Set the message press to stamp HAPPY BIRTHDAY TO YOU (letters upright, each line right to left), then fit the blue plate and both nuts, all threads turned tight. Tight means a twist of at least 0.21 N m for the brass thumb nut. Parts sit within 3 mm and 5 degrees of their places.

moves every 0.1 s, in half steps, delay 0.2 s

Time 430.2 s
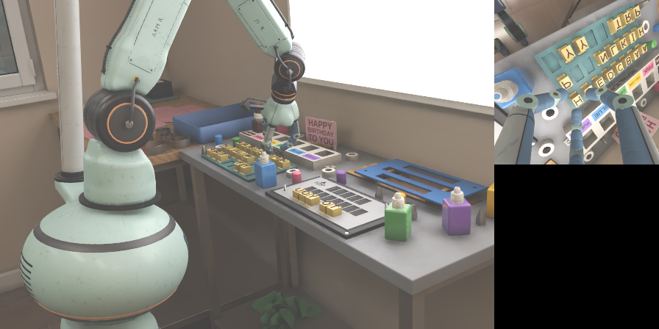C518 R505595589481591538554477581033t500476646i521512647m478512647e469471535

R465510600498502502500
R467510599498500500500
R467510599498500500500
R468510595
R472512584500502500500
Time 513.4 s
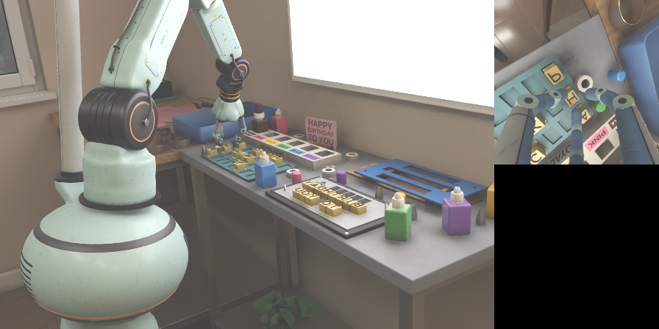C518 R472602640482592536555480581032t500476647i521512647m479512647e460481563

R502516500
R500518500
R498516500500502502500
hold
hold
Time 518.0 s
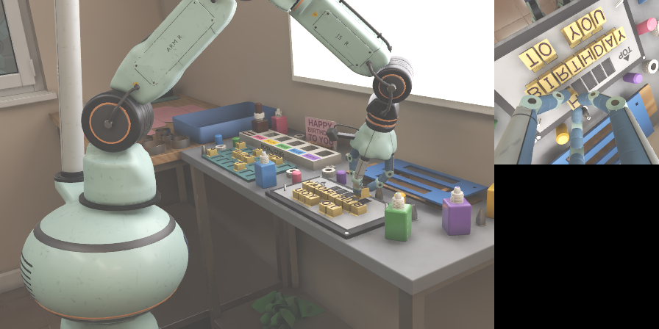C518 R550602517480594527556488582020t500480647i511506644m482511647e496488510

hold
hold
R500504498
R499510496502498498500
hold
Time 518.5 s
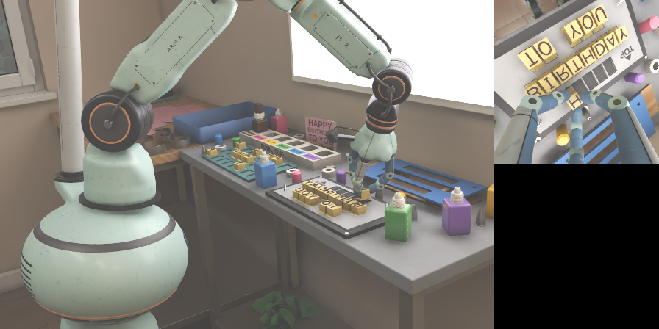C518 R550602517480594527556488582022t500480647i513507645m481511647e496487510

R502504500504498499500
R500502500505498493500
R496502499506500489500
R494500501504500491500
R498500500504500497500
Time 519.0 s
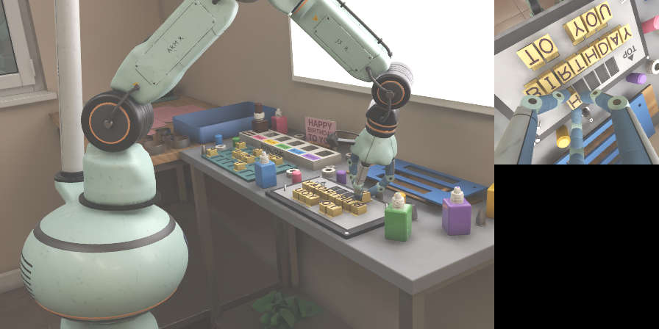C518 R550604516484594530554483583022t500480647i513507645m481511647e496487509

R500502500507500503500
R503504495514500508500
R505506493516500509500
R503506493516500507500
R501502496
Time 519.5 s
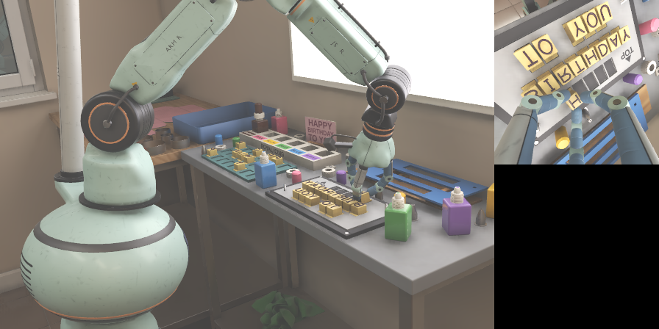C518 R550604516483591537554477581022t500480647i513507645m481511647e498489506

hold
hold
hold
hold
Rt500502499m502497499
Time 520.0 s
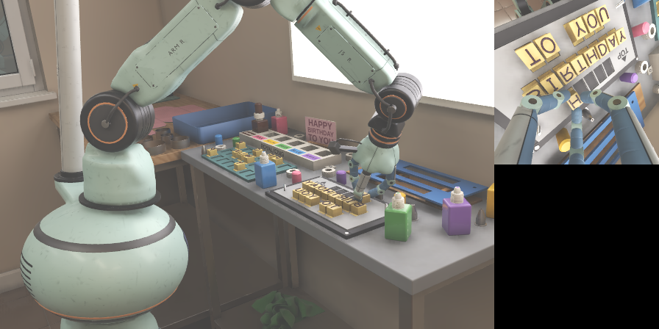C518 R550605516481589542555474580022t500480647i513507645m481511647e499491505

Rt500499500m501500500
Rt500498500i502501500m498501500
Rt500496500i504502500m496502500
Rt500494500i507504501m494502500
Ri507504502m497502500
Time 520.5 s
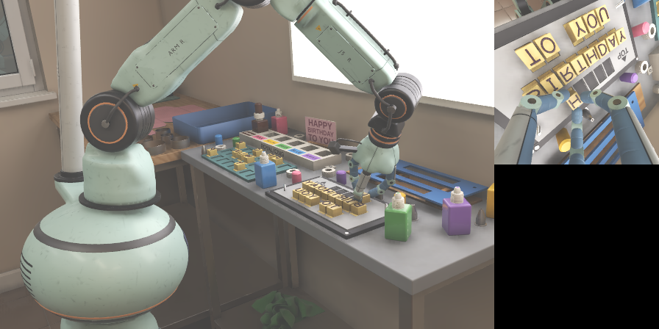C518 R550605515481589542555474580025t500478647i514508645m480512647e499491505

Rm499500500
Ri503502501
hold
Rt500497500m501500499
R500500500i501501500
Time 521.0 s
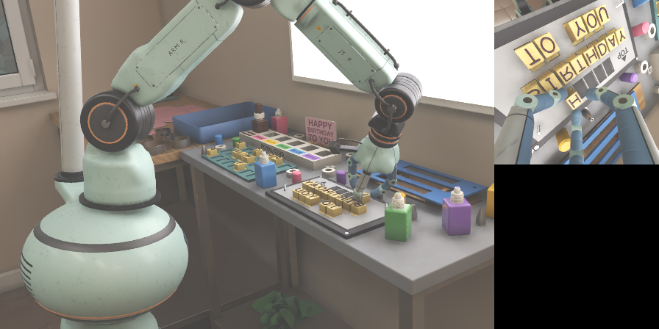C518 R550605516481589542555474580035t500475646i522512646m476513647e499491505

Rt500496501
R502500502
hold
R500490502
R498472502
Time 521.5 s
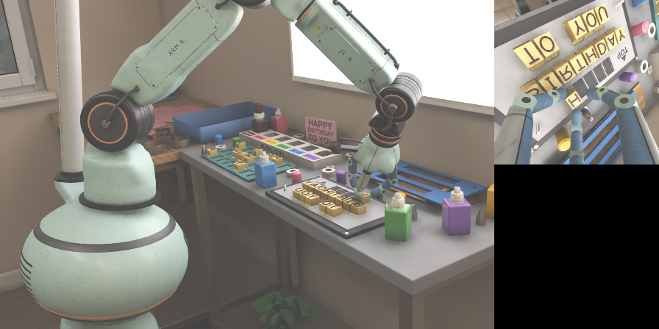C518 R550605516481589542555474580037t500473646i523513647m477513646e499491505

R489466518t500502499i498499499m502499499
R476474545500500502500t500507498i493496498m506496498
R464484570500502502500t500502500i498499500m501499500
R454494585t500504499i496497499m504498499
R451498590500502500500t500500501i500500501m500500501
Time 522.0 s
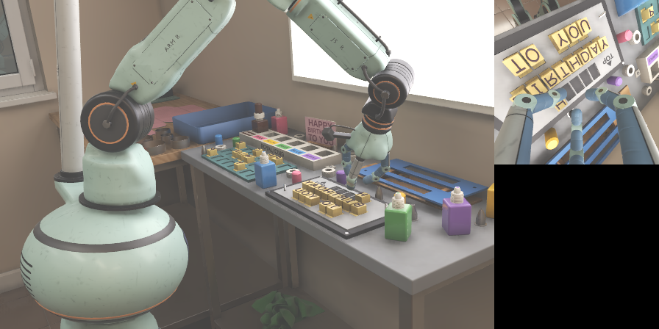C518 R546598525480589542555475579029t500476646i519511645m481511645e494485509

R450500592500502500500t500500501i502501501m498501501
R450500592i503502501
R451500590500502500500
R453500590
R451500590500502502500
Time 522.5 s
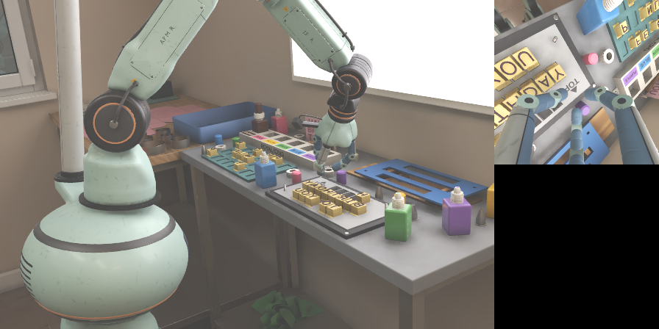C518 R533598550481589542557475578032t500476647i521512646m479512646e485478521

R452500592500504502500
R451502590
R450500592500502500500
R451500590500502500500
R452500592
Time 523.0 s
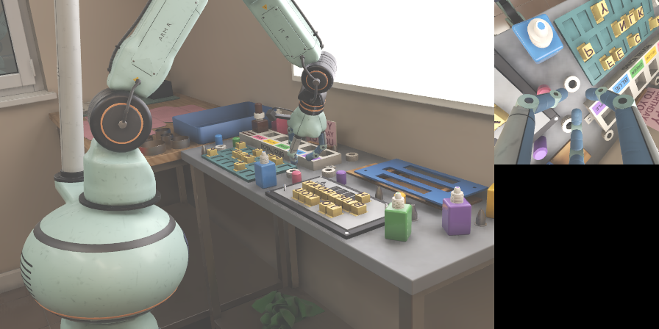C518 R519599576482589541559476577032t500476647i521512647m479512646e478475531

R452500592500502502500
R452500592
R451500590500502500500
R452500592
R452500592502504500500
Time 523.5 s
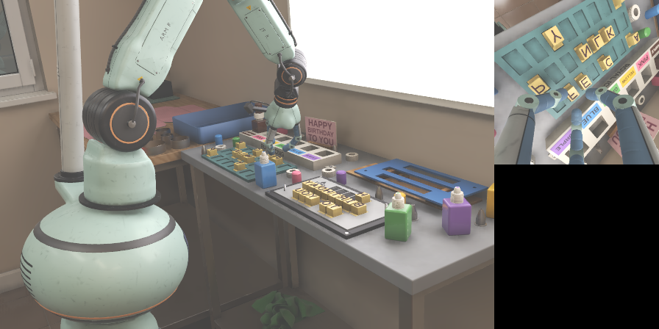C518 R506599601482589541560477577032t500476647i521512647m479512646e473476542

R452500592
R451500590500502502500
R452500592500502502500
R450500592500502500500
R453500588500502500500
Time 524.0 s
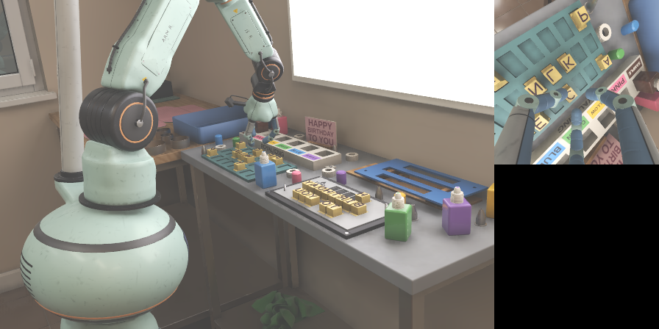C518 R493599626483589541562478575032t500476647i521512647m479512646e468479553

R456500581
R467508563502502500500
R480518538
R493518518
R499510504
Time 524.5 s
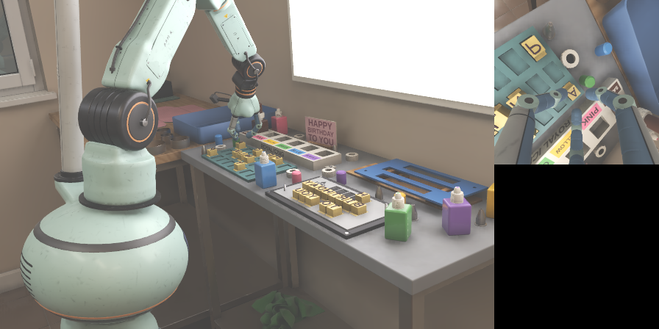C518 R484601645484590541563477574032t500476647i521512647m479512646e465484564

hold
hold
R500506500500500502500
R498514500
R498518500
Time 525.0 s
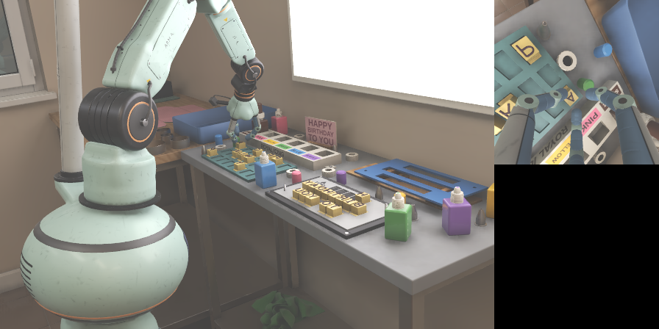C518 R483603646483589542563477574032t500476647i521512647m479512646e465486565

R500518500
hold
hold
hold
Rt500506500i496498500m504498500
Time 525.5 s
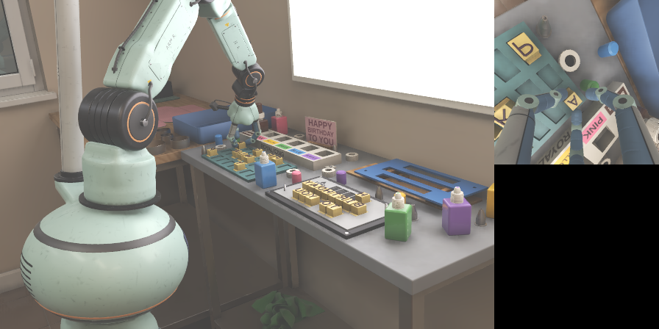C518 R483606646483589542563478574032t500476647i521512647m479512646e466487566

hold
Rt500506500i496498500
Rt500502499i499499500m501499500
Rt500505498i496497498m505496498
R500502502t500508496i492495496m509493495
Rt500510496i491495495m511492494
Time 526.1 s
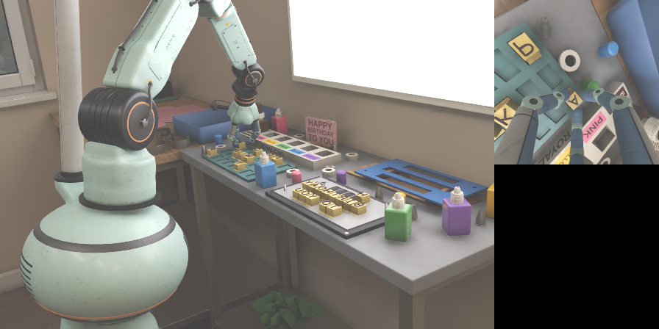C518 R483606646483589542563478574026t500480647i517510647m481512647e466487566

Rt500509496
R500490502
R500472502m508492496
R504458491
R515456469498500500500
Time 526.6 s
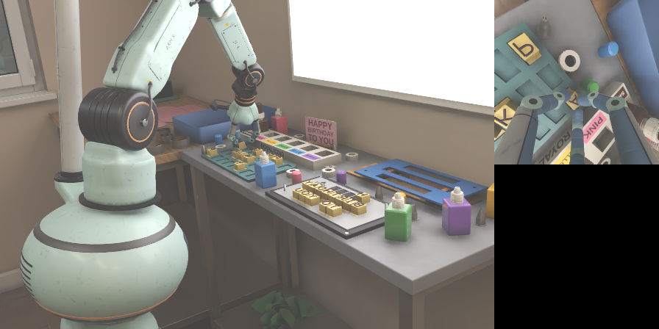C518 R483604646483589542563478574017t500481646i508505642m483512646e466486565

R527466446
R541482425498500500500t500507497i502501501m506491496
R547496412t500504498i505503503m502493498
R550502408496500501500
R550502406t500505498i502501501m503492498
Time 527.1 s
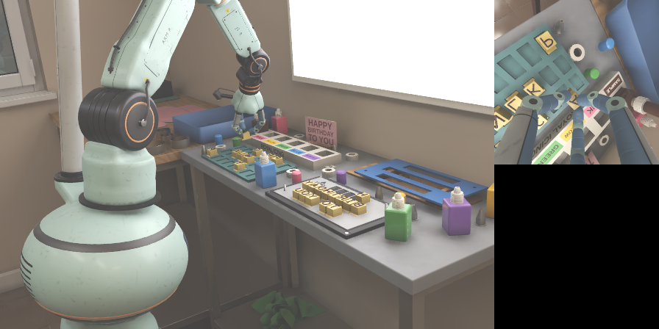C518 R490596633483590541564478574017t500481646i509505642m483513646e467478554

R550500406i499500500m505492497
R548502408t500507497i498499498m507492496
R548502408496500501500t500508497i497498498m509492495
R550502408i497498498m510491495
R550500408496500499500m509491495
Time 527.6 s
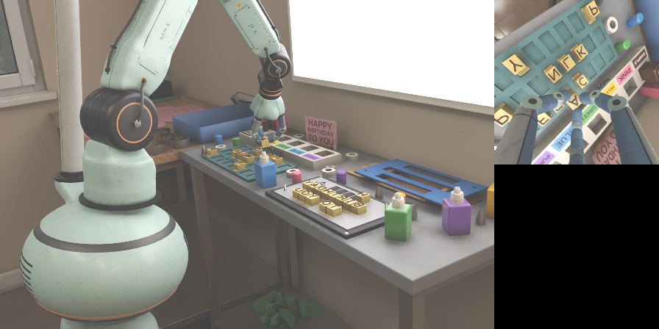C518 R503596607483590540564479574019t500481646i511506643m482511646e471475543

R550500408
R550502408496500499500t500508496
R550502408
R550500408496500501500
R548500408
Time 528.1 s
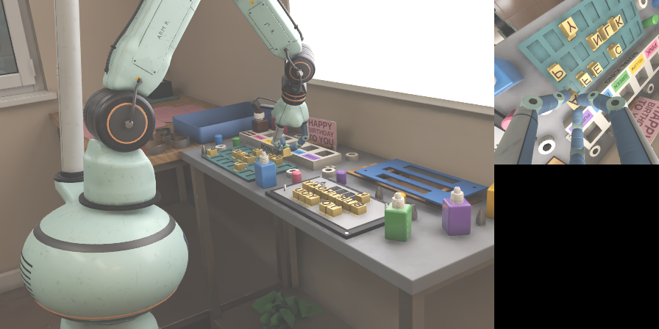C518 R517596581483591538564481575017t500481646i509505642m483512646e475474533

R550502408
R551502410496500499500
R551500410t500507498i501500501m507490496
R550500408496502501500t500508497i499500500m508490495
R550500408t500507497i501501501m506491496
